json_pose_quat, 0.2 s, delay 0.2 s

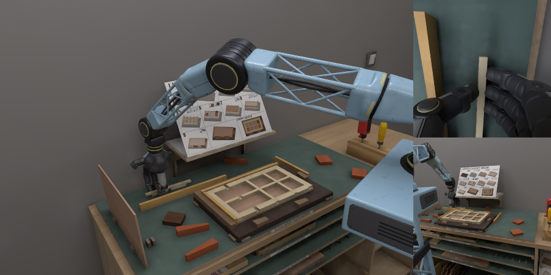R 940 120 890, 7 -2 -100, 95 -30 7, 6, tips 0 -16 175, 30 13 178, 0 13 178, -30 13 178. Base. Camera -25 807 1610, 64 -65 -40, -72 -69 -5
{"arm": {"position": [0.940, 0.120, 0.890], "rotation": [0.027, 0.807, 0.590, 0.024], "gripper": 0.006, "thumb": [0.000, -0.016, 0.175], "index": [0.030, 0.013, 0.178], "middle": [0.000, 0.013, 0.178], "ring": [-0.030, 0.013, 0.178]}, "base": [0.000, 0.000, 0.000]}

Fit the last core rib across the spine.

{"arm": {"position": [0.946, 0.142, 0.891], "gripper": 0.000, "thumb": [0.000, 0.006, 0.164], "index": [0.030, 0.003, 0.173], "middle": [0.000, 0.002, 0.173], "ring": [-0.030, 0.002, 0.173]}}
